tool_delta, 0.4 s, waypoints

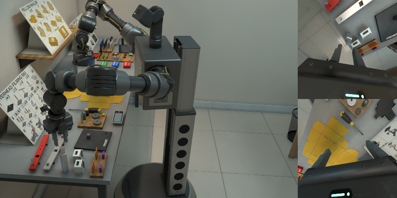R -350 756 1602, 1 100 0, -67 1 -74, 110. L -350 819 1025, 0 100 0, 75 0 66, 34. Base. Camera 1002, 2 50 86, 100 -4 0

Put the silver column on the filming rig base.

R500500500 L505503560500501513500 B500500500
